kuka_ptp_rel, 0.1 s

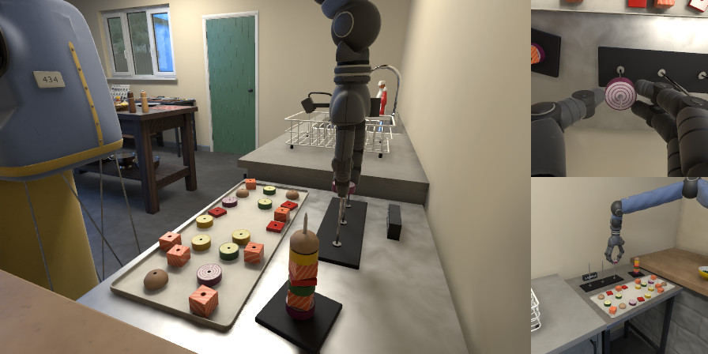R joints 116 18 -128 76 -66 28 64, 941 -144 157, 4 -1 -100, 12 99 -1, 35, tips 0 -30 176, 15 28 177, -15 27 177. Torso joints 657. Camera 917 -663 340, -24 91 -34, 97 25 1

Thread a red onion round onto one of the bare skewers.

PTP_REL {A1 -1.18, A2 1.71, A3 1.78, A4 3.16, A5 0.55, A6 -6.35, A7 1.68}
GRIP(20.1)
SET_torso({t1 -2.0})
